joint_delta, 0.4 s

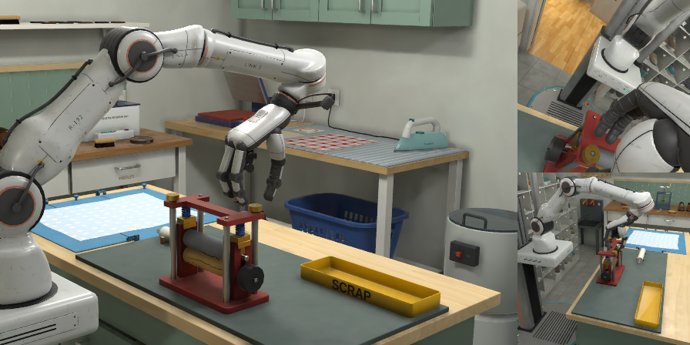R joints 11 38 63 -62 153 119, 577 -106 253, 0 1 -100, -97 25 0, 47, tips 21 33 176, 34 101 178, 9 102 178, -14 57 94, -30 55 85. Torso joints 578. Base. Camera -561 -1324 660, 67 71 -21, 73 -68 1

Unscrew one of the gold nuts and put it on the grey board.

R501497519532460531482t501515497i499491499m500491498r500500497l501500497 B500500500
